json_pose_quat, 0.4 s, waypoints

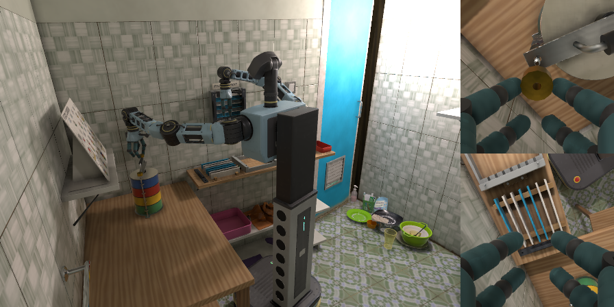R 404 -20 450, -1 0 -100, -80 60 1, 22, tips 19 -19 131, 19 19 131, -19 19 131, -19 -19 131. L 589 464 286, 0 0 -100, -57 82 0, 22, tips 19 19 131, 19 -20 131, -19 -14 129, -19 12 130. Base. Camera -806 987 817, 71 -60 -37, -66 -75 -5
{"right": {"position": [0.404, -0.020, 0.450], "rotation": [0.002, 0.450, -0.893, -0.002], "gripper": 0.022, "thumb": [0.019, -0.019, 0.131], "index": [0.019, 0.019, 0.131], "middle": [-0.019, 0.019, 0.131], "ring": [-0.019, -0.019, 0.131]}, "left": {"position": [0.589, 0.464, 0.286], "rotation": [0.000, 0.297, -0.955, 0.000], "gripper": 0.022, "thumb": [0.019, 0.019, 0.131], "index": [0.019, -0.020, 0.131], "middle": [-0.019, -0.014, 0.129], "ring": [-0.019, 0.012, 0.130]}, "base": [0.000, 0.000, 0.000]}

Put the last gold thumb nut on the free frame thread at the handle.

{"right": {"thumb": [0.019, -0.020, 0.131], "ring": [-0.019, -0.020, 0.131]}, "left": {"position": [0.581, 0.459, 0.282], "rotation": [0.001, 0.297, -0.955, 0.001], "gripper": 0.007, "thumb": [0.019, 0.015, 0.130], "index": [0.019, -0.013, 0.129], "middle": [-0.019, -0.014, 0.130]}}
